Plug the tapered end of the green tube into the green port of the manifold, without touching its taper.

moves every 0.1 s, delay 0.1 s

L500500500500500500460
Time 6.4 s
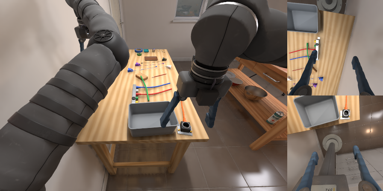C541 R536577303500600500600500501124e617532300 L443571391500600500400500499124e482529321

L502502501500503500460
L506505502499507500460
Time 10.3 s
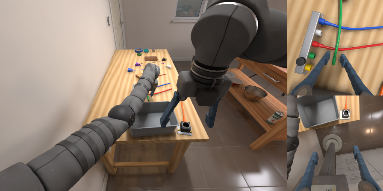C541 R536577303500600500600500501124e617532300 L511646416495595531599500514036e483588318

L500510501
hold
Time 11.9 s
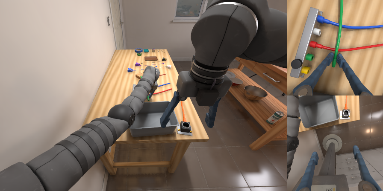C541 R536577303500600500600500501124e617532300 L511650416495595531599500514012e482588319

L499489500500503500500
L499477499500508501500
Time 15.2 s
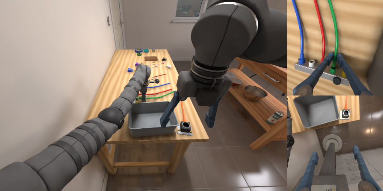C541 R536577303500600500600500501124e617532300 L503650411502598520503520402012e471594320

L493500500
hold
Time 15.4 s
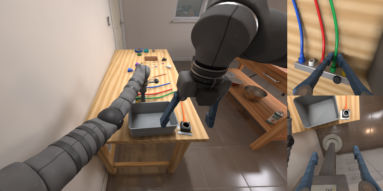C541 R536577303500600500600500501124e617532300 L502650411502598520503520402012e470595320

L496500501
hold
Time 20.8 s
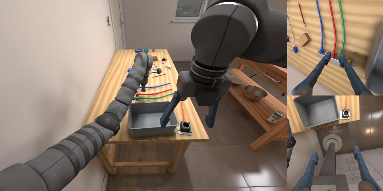C541 R536577303500600500600500501124e617532300 L503623411500592540503540408030e467600319

hold
hold
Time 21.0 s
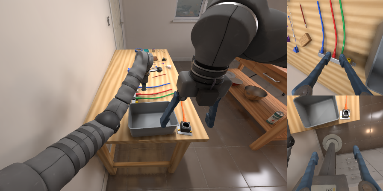C541 R536577303500600500600500501124e617532300 L503622411500592540503540408030e467599319

hold
hold
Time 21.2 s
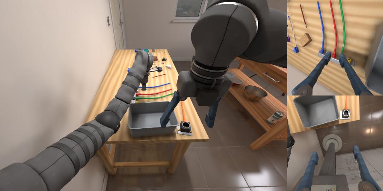C541 R536577303500600500600500501124e617532300 L503622411500592540503540408030e467599319

hold
hold
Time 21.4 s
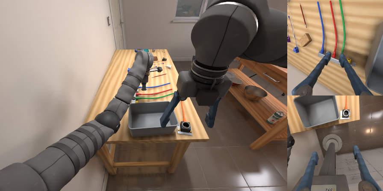C541 R536577303500600500600500501124e617532300 L503622411500592540503540408030e467599319

hold
hold
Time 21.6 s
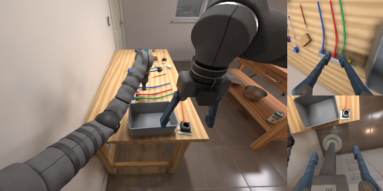C541 R536577303500600500600500501124e617532300 L503622411500592540503540408030e467599319

hold
hold
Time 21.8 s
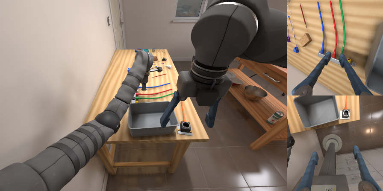C541 R536577303500600500600500501124e617532300 L503622411500592540503540408030e467599319

done
